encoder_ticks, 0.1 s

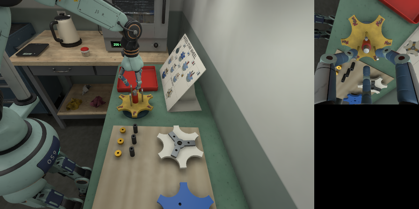R joints -32 25 94 -3 57 30, 439 268 172, 0 0 -100, 100 6 0, 46, tips 0 -31 146, 27 15 147, -26 15 147. Torso joints 315. Base. Camera 539 -347 631, 2 72 -70, 100 0 3
1688,2334,3121,2013,2696,2389,46,0,-31,146,27,15,147,-26,15,147,315,0,0,2048

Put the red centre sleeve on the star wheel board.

1689,2358,3142,2012,2652,2390,46,0,-31,147,27,15,147,-26,15,147,315,0,0,2048
